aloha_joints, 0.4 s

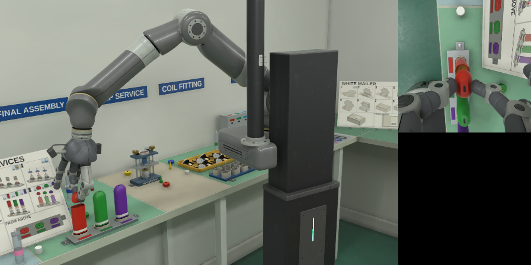R joints -89 45 -10 84 -6 52 53, 154 666 949, 4 14 -99, 98 18 7, 17, tips 0 -22 175, 30 94 176, 0 18 177, -30 98 175. Torso joints 797. Base. Camera -1099 910 1434, 86 -46 -24, -48 -88 -3
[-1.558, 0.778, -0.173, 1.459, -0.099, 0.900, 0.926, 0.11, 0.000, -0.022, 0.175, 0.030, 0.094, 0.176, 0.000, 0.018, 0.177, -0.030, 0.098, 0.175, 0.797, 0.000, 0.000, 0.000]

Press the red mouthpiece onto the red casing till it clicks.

[-1.560, 0.798, -0.177, 1.429, -0.096, 0.923, 0.943, 0.02, 0.000, 0.010, 0.158, 0.030, 0.094, 0.176, 0.000, -0.029, 0.148, -0.030, 0.095, 0.177, 0.797, 0.000, 0.000, 0.000]
